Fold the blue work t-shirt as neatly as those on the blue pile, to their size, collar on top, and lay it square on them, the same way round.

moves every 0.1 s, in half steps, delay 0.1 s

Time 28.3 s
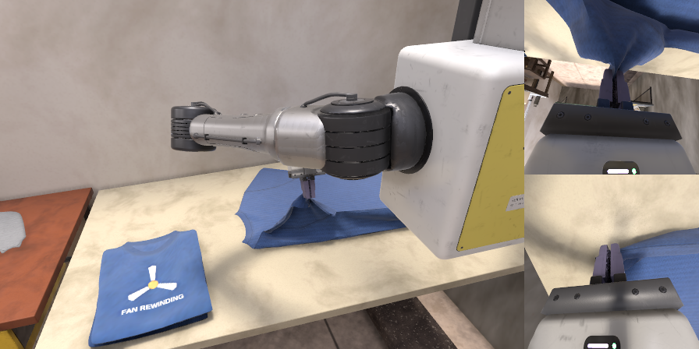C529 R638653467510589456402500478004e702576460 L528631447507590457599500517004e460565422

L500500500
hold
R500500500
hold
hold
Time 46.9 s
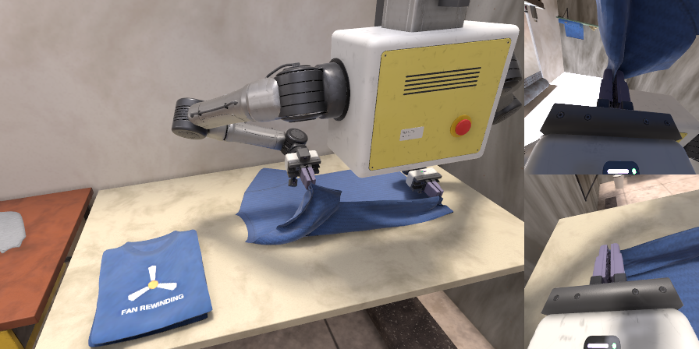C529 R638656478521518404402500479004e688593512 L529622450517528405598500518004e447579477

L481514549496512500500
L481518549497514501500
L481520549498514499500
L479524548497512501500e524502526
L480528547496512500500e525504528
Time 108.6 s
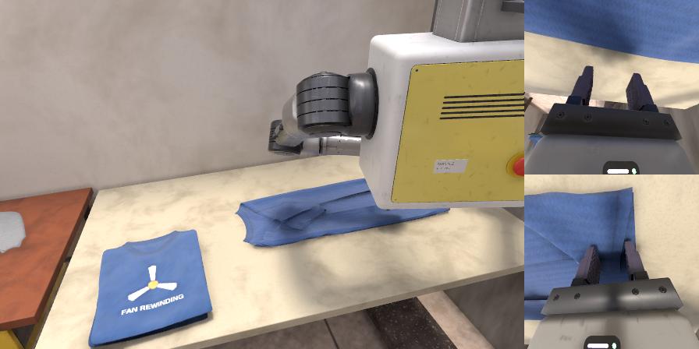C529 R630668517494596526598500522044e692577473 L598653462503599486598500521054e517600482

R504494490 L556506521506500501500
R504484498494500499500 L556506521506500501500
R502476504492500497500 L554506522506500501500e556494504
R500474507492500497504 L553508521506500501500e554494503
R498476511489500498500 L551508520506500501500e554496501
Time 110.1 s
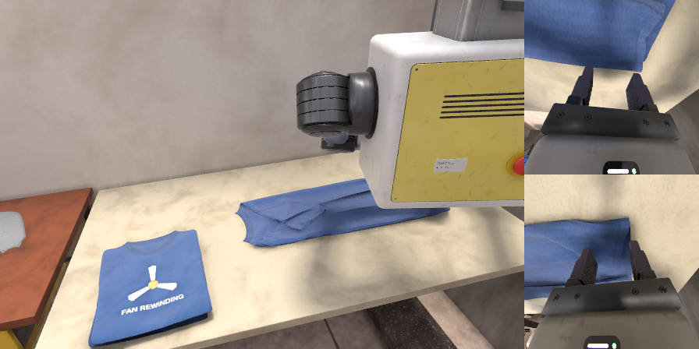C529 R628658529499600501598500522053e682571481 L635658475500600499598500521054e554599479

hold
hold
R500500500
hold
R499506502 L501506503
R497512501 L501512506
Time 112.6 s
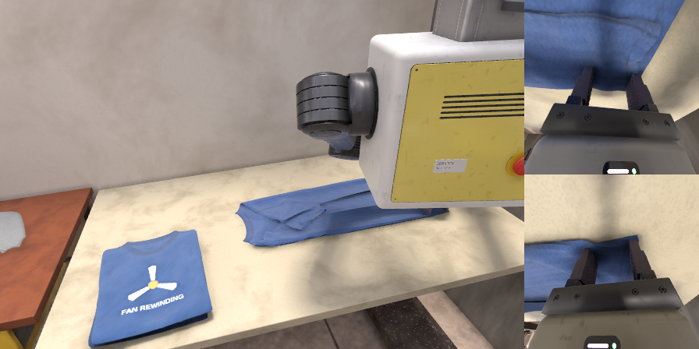C529 R626671531500600500598500522053e673580481 L638671479500600500598500521054e559602475

hold
R501506498 L500504500
R498506499500500500494 L498504499500500500494
R497506498 L497504498
R495506497500500500490 L494504499500500500490
R493504496 L492504497
R490504496499500502490 L490504496500500500490
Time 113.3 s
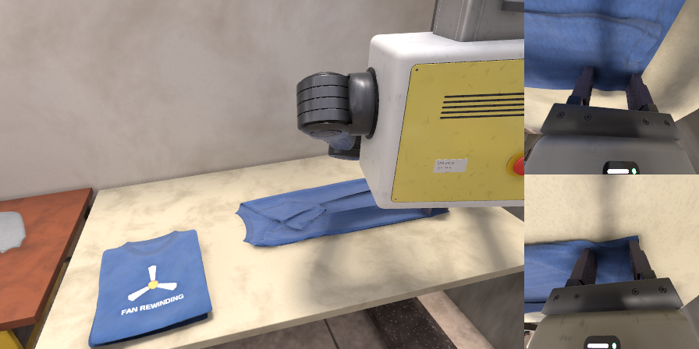C529 R626671531500600501598500522044e673580481 L637671479501600500598499521044e558603475

R492506495499500502492 L492504497500500500493
R493506496500500500490 L492506497499500502490
R492506495 L492506497
R490506494500500500490 L490506496500500500494
R492506495499500502494 L489506495
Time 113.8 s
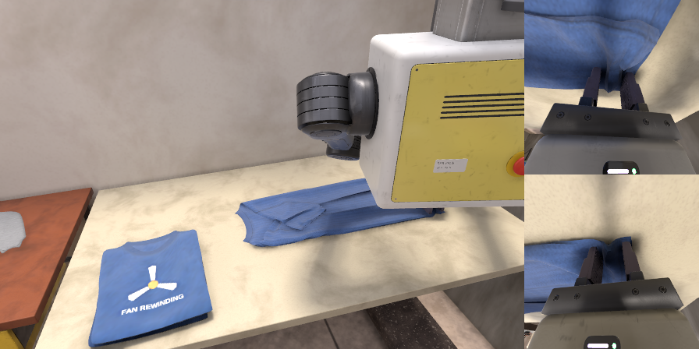C529 R624671531500600501598500522032e672580481 L636671479500600500598500521030e557603475

R492506495497500501490 L490506496500500500495
R492506495 L490506496
R492508495500500500495 L490506496499500502494
R492508495 L489506495
R490506494500500500491 L489506495499500502491
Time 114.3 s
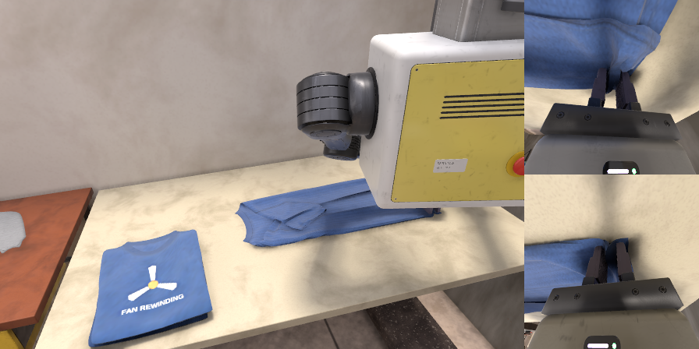C529 R623671531500600501598500521018e672580482 L634671479501600500598499521018e555603476

R484508492497500501491 L485506493499500502491
R484508492497500501494 L483506494499500502494
R488508493499500502495 L487506494500500500494
hold
R497506493500500500500 L495508497
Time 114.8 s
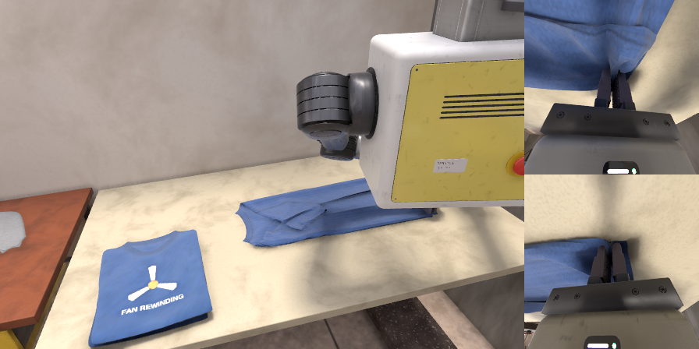C529 R621671530500600500598500521008e670581482 L632671478501600501598499521008e552603477

hold
R496508495 L495506497
hold
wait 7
R493500493 L492500495498498503500
R488490493497500501500 L487492494
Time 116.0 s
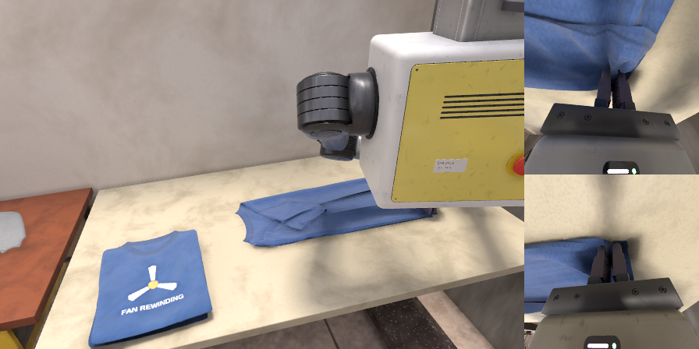C529 R621671530500600501598500521008e670580482 L632670478500600500598500522008e552603477

R483484494 L483484494
R482478498 L483478497
R480474497 L483474497
R482472496 L482472496
R477470495 L480470494
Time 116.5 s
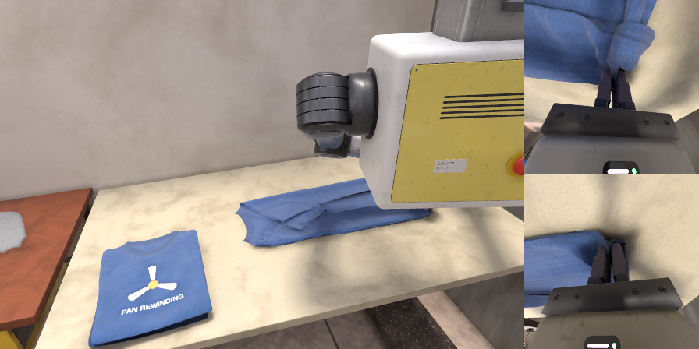C529 R617666529500600500598500521008e670578483 L628666477500600500598500522007e549602479

R475468494 L477468495
R473466495 L473466495
R471466494 L471466494
R467464493 L469464493e471482517
R465462492e487474509 L467462493
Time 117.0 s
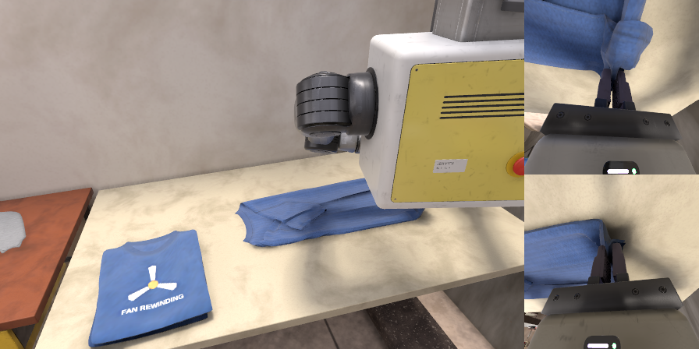C529 R609656527500600500598500521008e668573485 L620656475500600500598500522007e540598483

R462460493e481470512 L462460493
R460458492e479474511 L459460491
R457460490 L457460490
R455460489 L455460489
R454458490 L454458490
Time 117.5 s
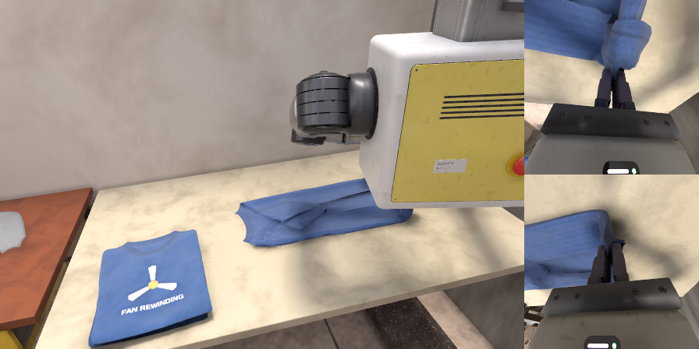C529 R600647525500600500598500521008e664567487 L611646473500600500598500522007e532595486

R454458490 L454458490
R454458490 L454458490
R454460490 L455460489
R454458490 L457460490
R456458491e471474505 L456460491
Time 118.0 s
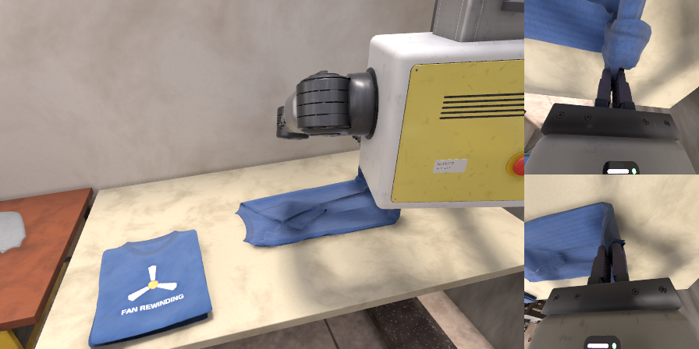C529 R588636522500600499598500521008e658562489 L599635470500600500598500522007e520590488

R457460490e468474506 L456460491
R457462490 L459460491
R459464491 L460464489
R460464492 L461466490e466474502
R464466494 L462468493
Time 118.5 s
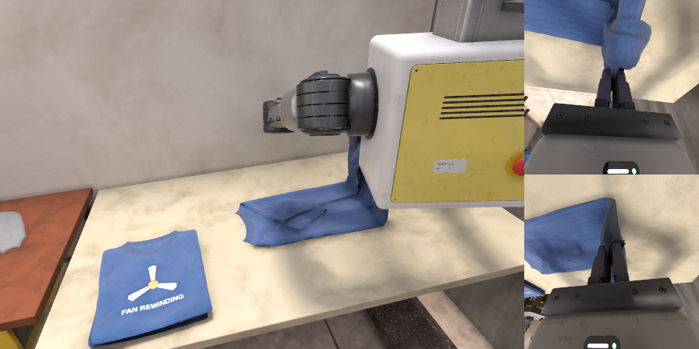C529 R576625520500600499598500521008e649556490 L587624468500600500598500522007e508584489

R464468494 L464468494
R467472493 L467470493
R468474492 L469472493
R471474494 L472476492
R473476495 L474478493
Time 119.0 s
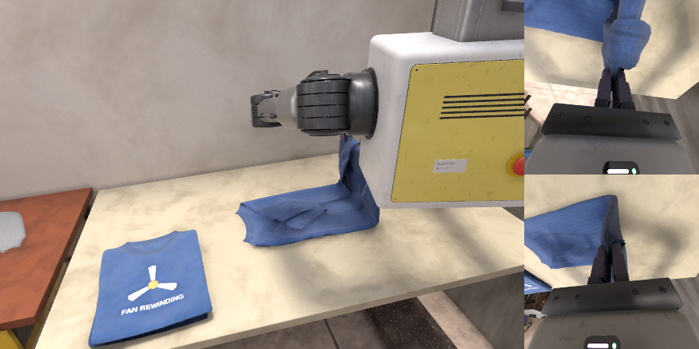C529 R568618518500600499598500521008e643553490 L579617466500600500598500522007e502579488

R477480495 L477480495
R480482494 L479482496
R482484496 L482484496
R483488497 L484486495
R491492499
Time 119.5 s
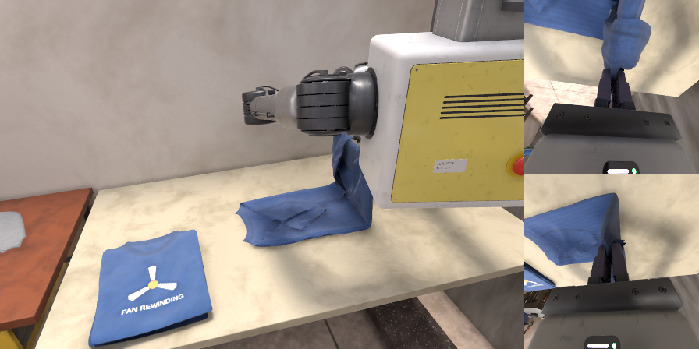C529 R562613517500600499598500521008e637551490 L573612465500600500598500522007e495576487

L497498501
R500500500
hold
hold
hold
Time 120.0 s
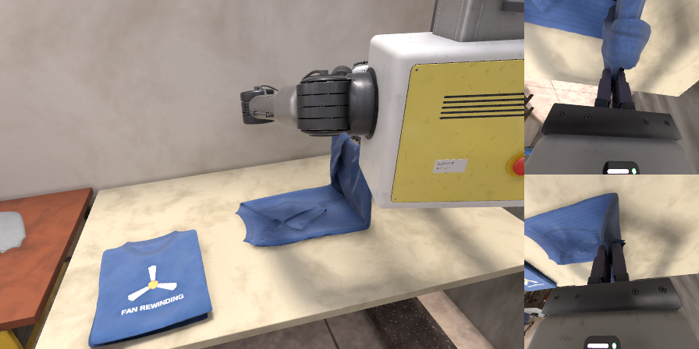C529 R561612517500600499598500521008e637551490 L573612465500600500598500522007e495575487

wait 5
Re502494501
R503500499
R504498500 L503500499 B500500502
R506500501 L504500500500502500500 B501500504
R509500501500502500500 L506500499 B501500505
